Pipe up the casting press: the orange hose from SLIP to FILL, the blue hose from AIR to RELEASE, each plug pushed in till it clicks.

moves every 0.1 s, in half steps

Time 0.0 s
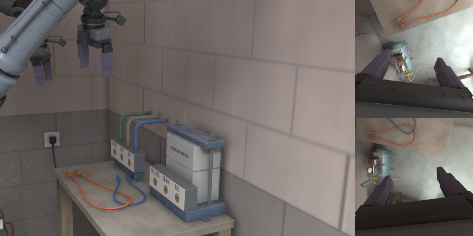C513 R440538568499597524574517435094e450478475 L376560658512599505499505400094e296479630

hold
B499497495
B496491484
B492482469
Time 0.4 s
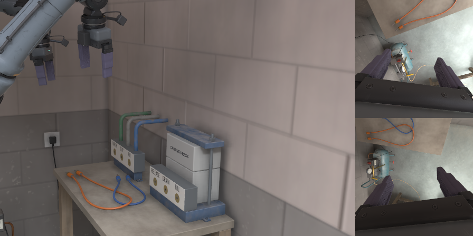C513 R442538562500597524572517433094e450478472 L381560655512599505496505400094e298479630

B489474454
B486468442
B483465435
B482463432
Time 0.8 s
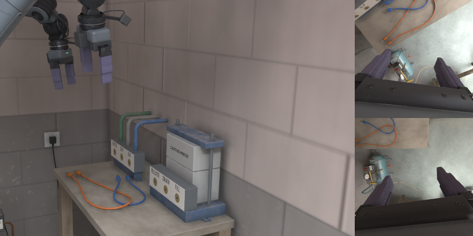C513 R448538530504597524559517421094e440478442 L404560632513599502478505403094e317479623

B482463433
B484465438
B486470446
B489477457
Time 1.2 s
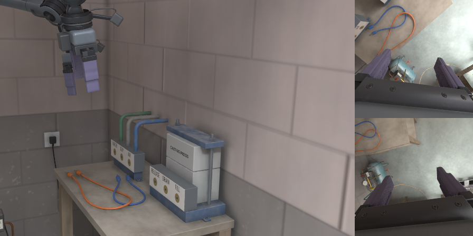C513 R447538496508597523544517412094e422478410 L423560604513599500461505408094e336479611

B493485471
B497493487
hold
hold
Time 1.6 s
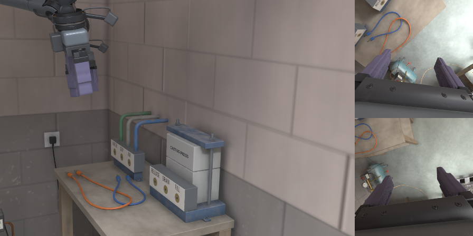C513 R446538490509597523540517410094e416478402 L426560599513599500457505410094e341479608

hold
hold
L510518501499492494460e504524526
L519538505501484490460e509546547
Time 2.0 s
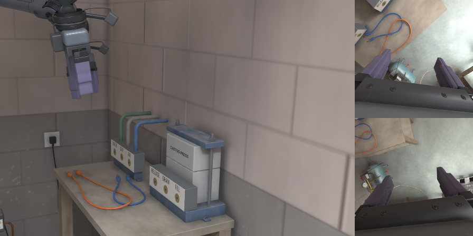C513 R446538490509597522540517410094e416477402 L428563600516599500461506408094e341481610

L527556506502478486460e513552549
L533566507501472482460e514546542
L536570509501470480460e517542536
L536572509501470480500e521542535
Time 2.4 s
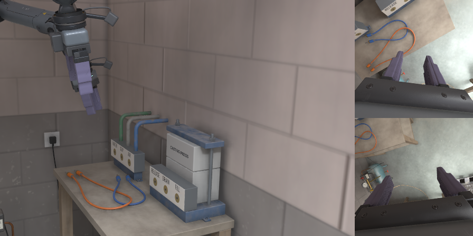C513 R446538490509597522540517410094e416478402 L435577601528596505482510402038e345492620

L534572509501470480500e527542530
L534570509501470480500e530540528
L536570509501470478500
L536570511501470478500
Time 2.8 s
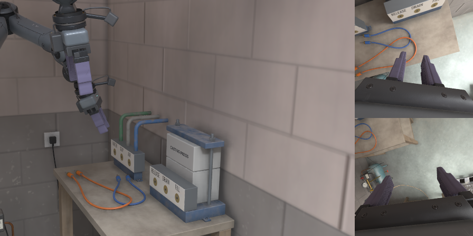C513 R446538490509597522540517410094e416478402 L442593603541590513507511401034e353501626

L534572511501470480500
L536572513501470480500e550556523
L536570513501472480500e551550517
L534568513501474482500e550550513
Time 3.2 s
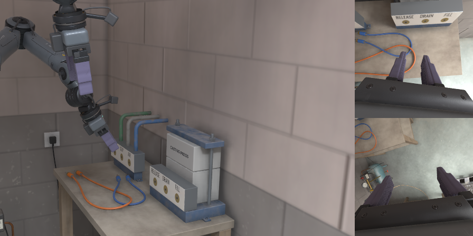C513 R446538490509597522540517410094e416477402 L450609606550584523530509405034e363513631

L531566516501474482500e553544506
L531566516502474484500e566516494
L533568517500476484500e592490477
L539578521500478484500e612490463
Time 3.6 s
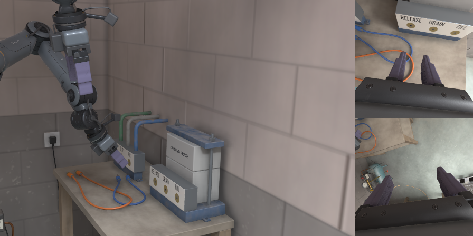C513 R446538490509597522540517410094e416477402 L457624610554577534549504413034e379517630

L542582522502478484500e604518467
L535572519500484486500e575538477
L524554515499490492500e546534485
L514528510499494496500
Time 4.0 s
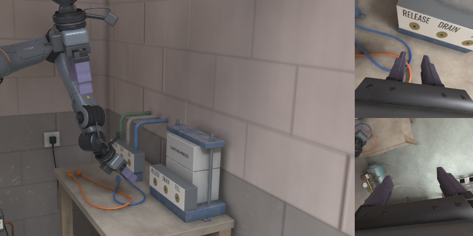C513 R446538490509597522540517410094e416478402 L464638614556573541559500419034e397523624

hold
hold
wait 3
L500500502
L499498510502500500500
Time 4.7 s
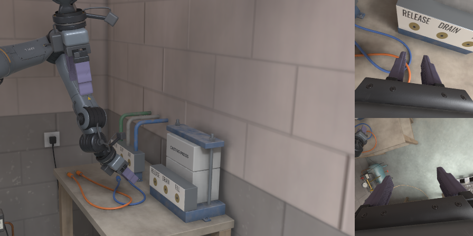C513 R446538490509597522540517410094e416478402 L464638614556572541559500419034e397524624

L498492525504498499500e479500511
L494486539504496499500e464504519
L491482552506496499500e453504523
L489484560506494499500e445506524
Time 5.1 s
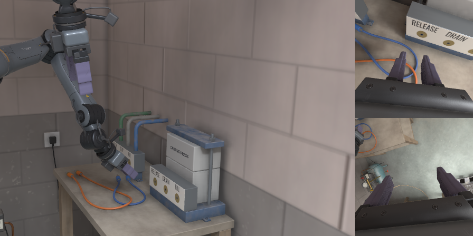C513 R446538490509597522540517410094e416478402 L463636622555571544561502421034e390524627

L483486565504494501500e433516528
L477488566504494501500e425526529
L473494563504494501500e421534526
L469504553502494500500e421548524
